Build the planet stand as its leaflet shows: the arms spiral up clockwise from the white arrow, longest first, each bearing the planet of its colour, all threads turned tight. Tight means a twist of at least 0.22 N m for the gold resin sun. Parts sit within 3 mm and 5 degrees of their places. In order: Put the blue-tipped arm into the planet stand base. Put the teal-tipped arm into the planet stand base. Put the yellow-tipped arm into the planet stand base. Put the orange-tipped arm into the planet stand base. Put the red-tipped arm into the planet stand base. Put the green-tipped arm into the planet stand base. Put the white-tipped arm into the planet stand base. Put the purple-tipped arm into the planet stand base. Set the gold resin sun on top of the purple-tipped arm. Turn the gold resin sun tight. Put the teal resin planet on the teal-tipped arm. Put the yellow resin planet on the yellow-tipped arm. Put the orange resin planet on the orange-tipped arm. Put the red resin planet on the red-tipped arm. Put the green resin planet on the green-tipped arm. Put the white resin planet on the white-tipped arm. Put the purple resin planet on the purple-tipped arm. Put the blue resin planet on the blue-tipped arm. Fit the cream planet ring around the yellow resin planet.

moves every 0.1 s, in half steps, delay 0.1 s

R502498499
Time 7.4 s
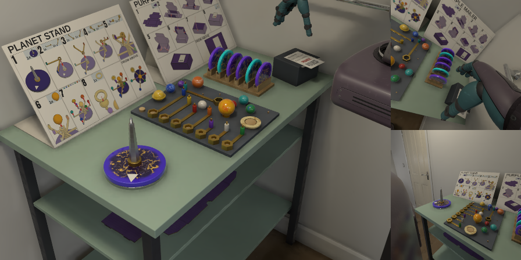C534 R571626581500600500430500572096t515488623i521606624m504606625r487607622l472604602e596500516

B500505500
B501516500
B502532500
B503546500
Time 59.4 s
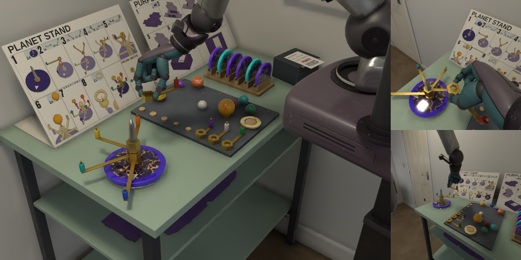C534 R469640503483591461408500539013t514527624i516566625m506545563r490541557l478541551e529518483

R460502404499522498500
R474504433500516500500
R487504460
R496502482500504500500
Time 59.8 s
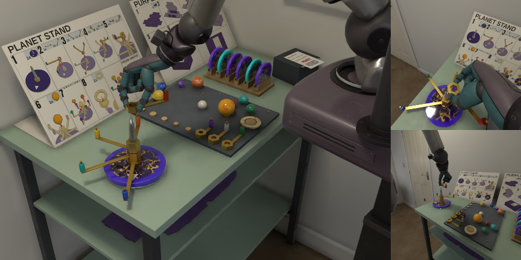C534 R462639489479590463413500550013t514527624i515565625m506545563r490543556l478542551e529515471

hold
hold
hold
R500516500
R499536498e466532490
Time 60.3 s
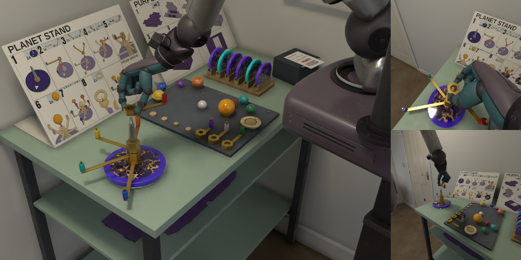C534 R462640488479591463414500551013t514527624i515565625m506545563r490543556l478542551e528516469

R499562498e447554488
R499578498
R502578499
R503568501
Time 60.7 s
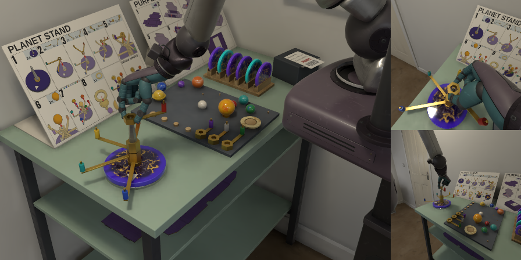C534 R461648487479591463414500551013t514527624i515565625m506545563r490543556l478542551e522522468

R503552501
R504542500
R504534500
R504528500
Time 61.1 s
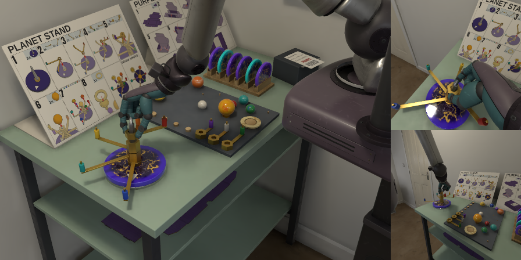C534 R461657487479591463414500551013t514527624i515565625m506545563r490543556l478542551e515530468

R502518499
hold
hold
hold
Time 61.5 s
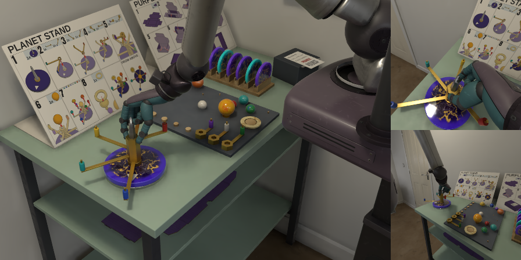C534 R461661487479591463414500551013t515527624i515565625m506545563r490543556l478542551e513533468

R502500499t503527491i504475491
R502498499t501509498i501491498
Rt500499500i500501500
Rt500497500i500503500
R504498498498500501500t500496500i500505500
R504494500t500492500i500509500m500499505r500498504l501498503
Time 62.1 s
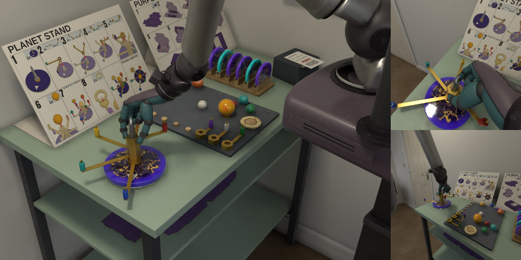C534 R461661487479591463414500551017t514524624i515568625m506545563r490543556l478542551e513533468

R509478509i500506500m500498507r500499503l500499503e509484500
R518460518501498502500t500497500i500503500m500498508r500498507l501498506e522468505
R548444534503492501500m500500506r500500504l500499503e537450522
R583440546502486499500t501501500m500501504r500500504l501498503e548444543
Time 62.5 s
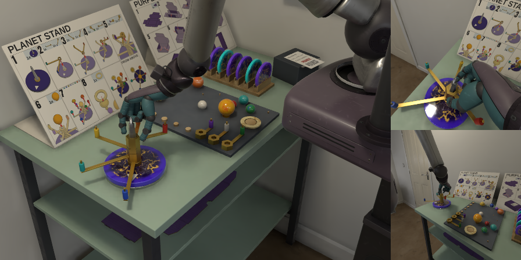C534 R462657489478590463413500550026t514518624i515575625m506542570r490541561l478540555e514531468

R621454557502478499500m500501503r500500502l501499503e548454561
R645478561502472499500r500500502e535474572
R659510561502468499500r500500502e514508584
R658536559502468499500l500500501
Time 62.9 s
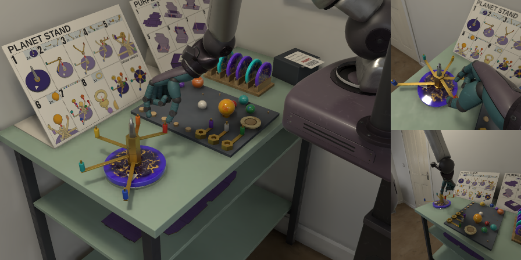C534 R480651498483591463408499540025t515519624i515575625m506543574r490541564l479539559e521524476

R656560555501468497500r500499501
R650574552501470497500r500499501
R637578549502472499500
R624574544500474500500e494596601
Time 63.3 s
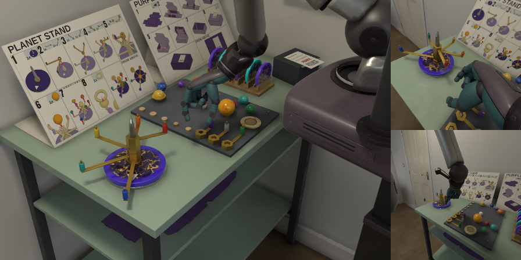C534 R504660507491592461403500524025t515519624i515575625m506543574r490540566l479539559e520532492

R602562537500480500500e501586584
R582550527500484500500e502570564
R553532517
R529516508
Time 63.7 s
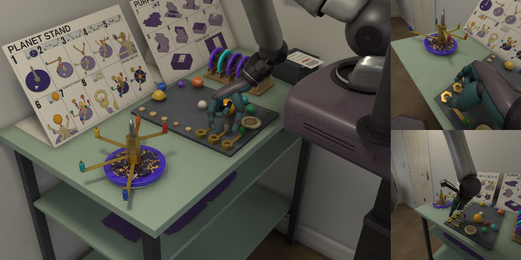C534 R520670512495592461401500513025t515519624i515575625m506543574r490540566l479539559e520545506

hold
hold
hold
R501520493
R499538485500502500500
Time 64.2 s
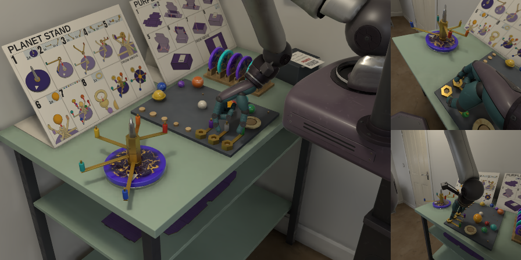C534 R522671513495592461401500511025t515519624i515575625m506543574r490540566l479539559e520548509

R498552479
R498552479
R501536484
R502520490
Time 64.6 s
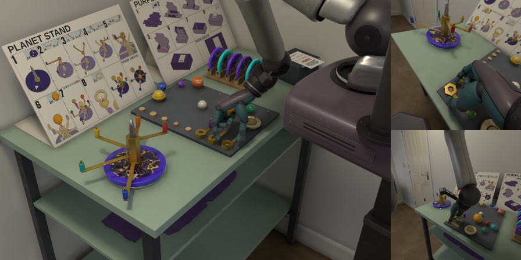C534 R522678510495592461401500512025t515519624i515575625m506543574r490540566l479539559e519554511

hold
hold
hold
Rt500506500i500494500
Rt500512500i500488500
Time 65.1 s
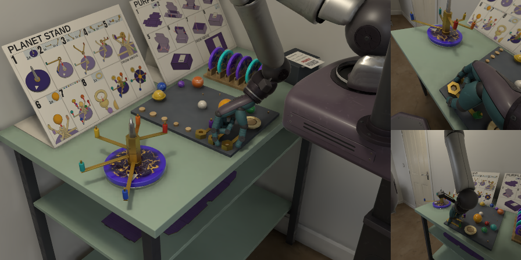C534 R522681509495592461401500512025t515519624i515575625m506543574r490540566l479539559e518556511

Rt500512500i501488500
Rt500502499i500496499
Rt501513496i502486495m500500498r500500498l500501499
Rt502526490i504474489m500500497r500500497l501500497
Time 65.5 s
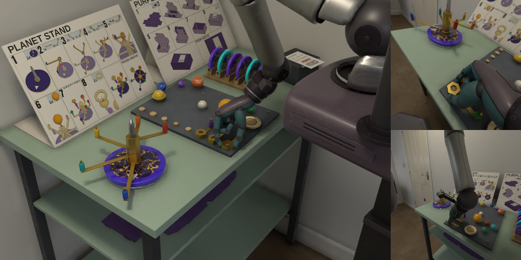C534 R522681509495592461401500512014t515526625i515568626m506543574r490540566l479539559e518556511

Rt504533487i506468486
R502494499i506470487m500500497r500500497l501501497
R502490499t503530489i505471489m500500497r500500497l501501497
R502476499t502522493i504478493m500500497
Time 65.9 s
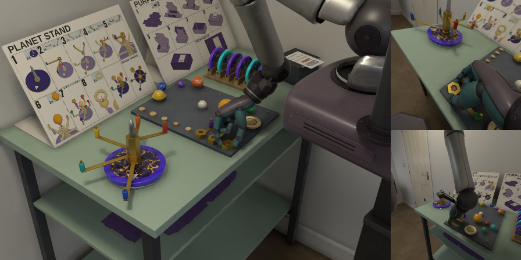C534 R522681509495592461401500512012t515528624i515566625m506544571r490540563l479539556e518556511

R498460501500502500500t501514496i502485496m500500497r500500497l500500498
R479432503500514500500m500500497l500500498e505432464
R457406508500528500500m500500497r500501497l500500498
R428388513500544500500t502515496m500500497l500501498
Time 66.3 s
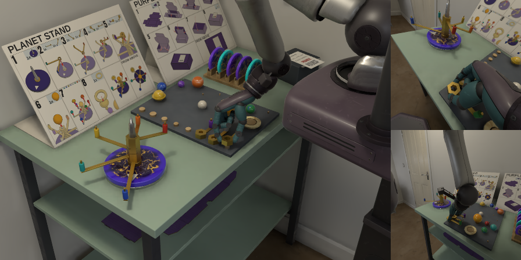C534 R521675509494592461401500514013t515527624i515566625m506544567r490540559l479540553e519551509

R408378516500556500500
R392378517500566500500t502519495i503482495m500501498r500501498
R384378517500572500500t503522493i504479493l500501499
R379380512500576500500t503525492i504475491m500501499r499501499e555382366
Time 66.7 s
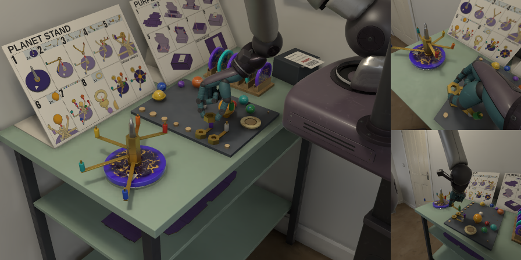C534 R507658512485592464408500540013t515527624i515566625m506544564r490541557l479541551e523530496

R377386504501578502500t504528490i505472489r499502499
R381402484501580502500t504531488i505469487
R388422466501580502500t504533486i503468485
R403454443500576500500t507532487i496468485
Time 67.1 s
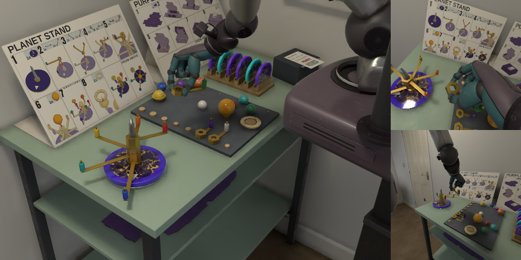C534 R487640514471592474433500574012t513528624i525565626m506545563r490543556l478542551e531513475

R420482423500570500500t509532487
R432504411500564500500
R438516401500560500500
R440522396501558502500i505469486
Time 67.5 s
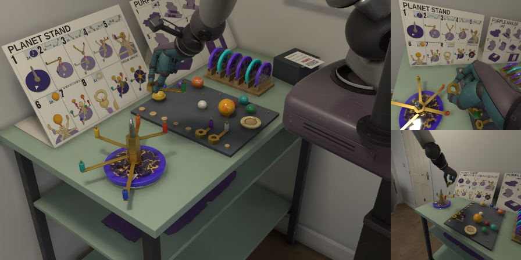C534 R473635505464592487467501594013t516527624i516566625m506545563r490543556l478542551e530515446

R447522401501552502500
R459520415503542501500
R473512444503528501500
hold
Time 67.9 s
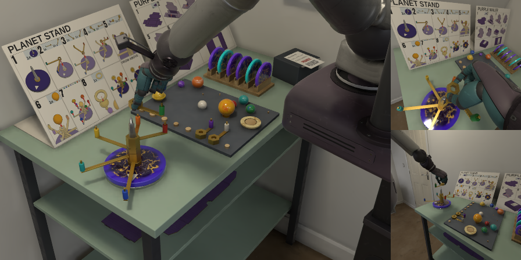C534 R464639490461592498496501600013t518527624i515566625m506545563r490543556l478542551e531534413

Rt502531488i506471488
Rt501523492i504478492m500501499
R502500499t499515496i502486496
hold
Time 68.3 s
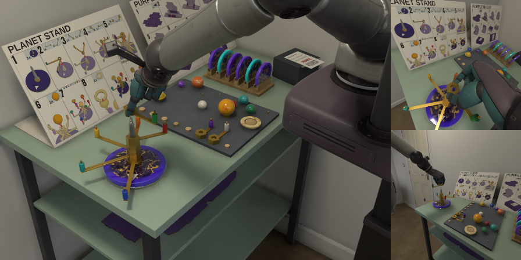C534 R462639487461592501503500600013t518527624i515566625m506545563r490543556l478542551e532540406

R502500499500498500500t499515496
R503512501500492500500
R502526504500486500500
R502546504500484500500
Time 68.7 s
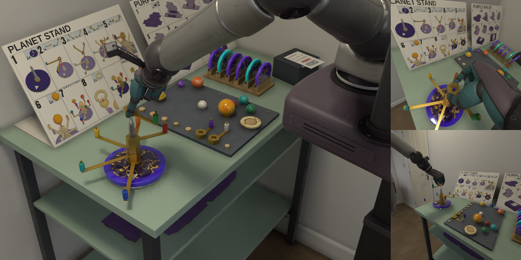C534 R462640486461592501501500600014t517527624i515566625m506546562r490543556l478542551e532540406

R502560504498488501500
R501562502
R503556501
R503546501500498500500
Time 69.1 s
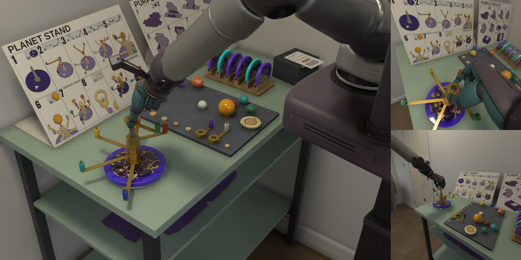C534 R462648487461592498494500600014t517527624i515566625m506546562r490543556l478542551e527542410

R504540500
R503534501
R503528501
R502520499
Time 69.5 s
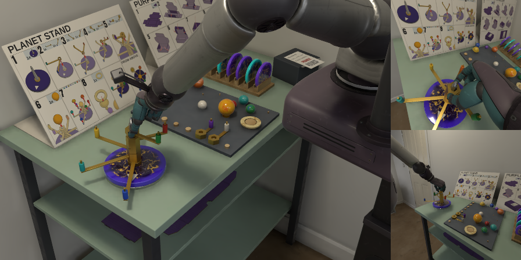C534 R462655487461592497494500600014t517527624i515566625m506546562r490543556l478542551e524547410

hold
hold
Rt499519494i503482494m500499501
Rt500522493i504478493
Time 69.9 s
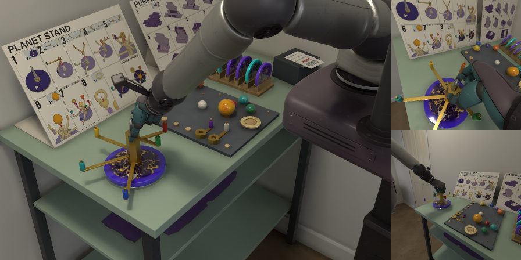C534 R462658487461592497494500600014t517527624i515566625m506546562r490543556l478542551e523549410

Rt500525491i504475491
Rt500522493i503478493
R504500498500500500500t500508498i501492498
Rt500499500i500501500
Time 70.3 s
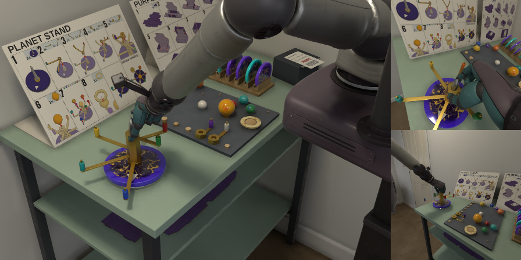C534 R462658487461592497494500600013t516527624i515566625m506545563r490543556l478542551e523549410

Rt500497500i500503500
R503498501t500495500i500504500
Rt499492500i500506500m500499504r500499502l500499501
R503494501501500502500t499494500m500499506r500498506l500498505
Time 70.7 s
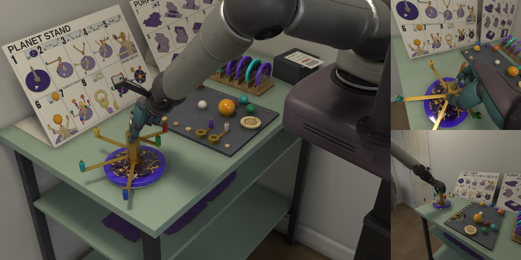C534 R462658487461592497494500600019t516524624i515571625m506545563r490543556l478542551e523549410

R510480502t499497500m500500506r500498504l500499504
R521460503500502500500m500500506r501497504l501499506
R544446512499520498500i501500500m500500506r500499505
R566442521498544496500l501499504e546490458
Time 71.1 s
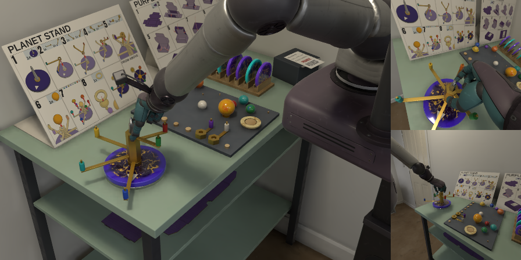C534 R463654487461592498494500600025t515519624i515575625m506544571r490540561l478540556e524548409

R578452529500566496500l500500502
R585466532500580496500r500500502
R585486537500588496500r500500501
R584502539497590495500
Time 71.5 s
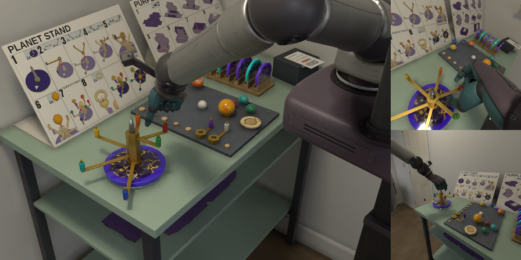C534 R475647492464593510528500596025t515519624i516575625m506544574r490540566l478539559e531548402

R583520542497592495500
R584534544496592495500
R584548544496592495500
R584560544496592495500
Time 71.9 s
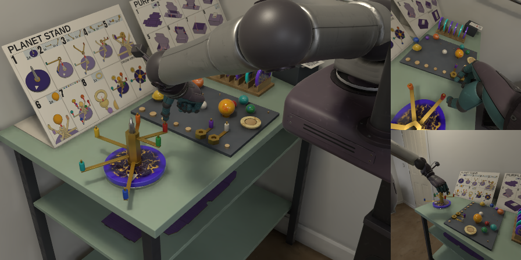C534 R488650499475594524570501571025t515519624i516575625m506544574r490540566l478539559e528558401

R584568544496592495500
R582572545494590496500
R578570542495586498500
R572566538495578498500
